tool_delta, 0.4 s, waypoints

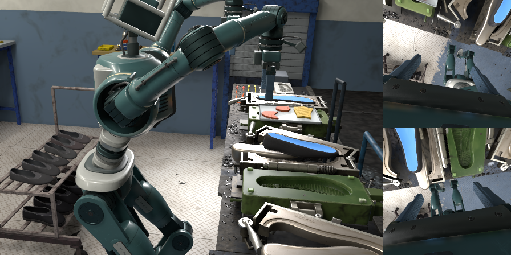R 227 314 1148, 0 100 0, -7 0 -100, 110. L 154 255 1499, 0 100 0, -7 0 -100, 110. Base. Camera 743, 1 36 93, 100 -2 0

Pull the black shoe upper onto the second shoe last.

R500501501 L500501500 B523539476
